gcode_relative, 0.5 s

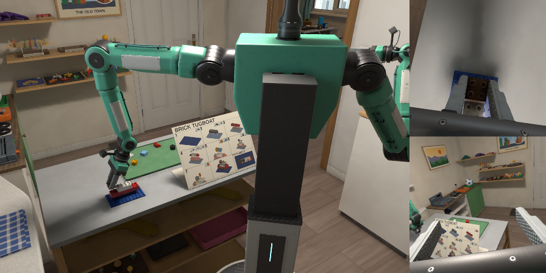R 428 -289 1396, 34 94 -7, 94 -34 -2, 110. L 26 692 889, -31 35 -88, 75 66 0, 31. Base. Camera -1009 79 1700, 87 16 -46, 18 -98 -1

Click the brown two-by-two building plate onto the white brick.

T2 G91 G1 X3.8 Y-3.2 Z-19.8 A-0.3 B0.5 C0.0 S21.0
